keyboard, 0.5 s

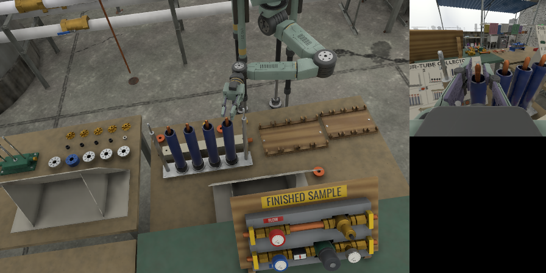R -39 996 862, -25 0 -97, -97 0 25, 24. Base. Camera 2007, -11 79 60, 99 13 0

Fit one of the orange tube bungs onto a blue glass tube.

> d3 r70 w15
